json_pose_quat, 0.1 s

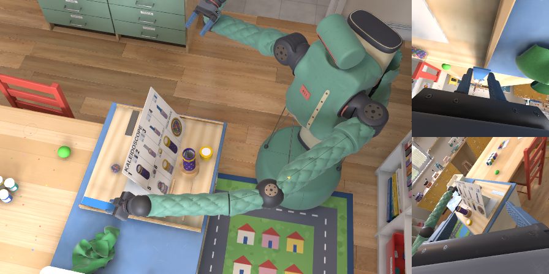R 446 -501 411, 86 19 -48, -1 -93 -38, 110. L 1132 -160 64, 44 -61 -66, 81 58 0, 34. Base. Camera 1204 563 1744, -31 -39 -87, -80 60 2
{"right": {"position": [0.446, -0.501, 0.411], "rotation": [0.166, -0.854, 0.097, -0.483], "gripper": 0.110}, "left": {"position": [1.132, -0.160, 0.064], "rotation": [0.369, 0.415, 0.810, -0.189], "gripper": 0.034}, "base": [0.000, 0.000, 0.000]}

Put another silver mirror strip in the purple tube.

{"left": {"position": [1.131, -0.155, 0.070], "rotation": [0.371, 0.423, 0.806, -0.181], "gripper": 0.027}}
